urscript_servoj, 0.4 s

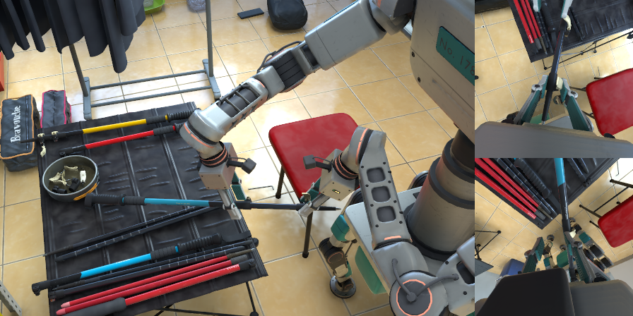R joints 54 21 -47 81 112 -138 126, 544 -172 213, -27 11 -96, -51 -86 5, 50. L joints 56 3 -92 110 62 -111 107, 376 -117 213, 32 -24 -92, -51 -86 4, 30. Torso joints 204. Camera 771 527 1166, -21 -65 -73, -95 30 0
servoj([0.9385, 0.3593, -0.8263, 1.4100, 1.9511, -2.4077, 2.2072]) # right
rq_move(167) # right
servoj([0.9819, 0.0473, -1.6021, 1.9196, 1.0770, -1.9376, 1.8754]) # left
rq_move(202) # left
set_torso([0.204])

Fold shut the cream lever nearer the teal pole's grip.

servoj([0.9258, 0.3451, -0.8142, 1.4162, 1.9212, -2.4127, 2.2091]) # right
servoj([0.9833, 0.0503, -1.6027, 1.9273, 1.0662, -1.9366, 1.8756]) # left
rq_move(255) # left
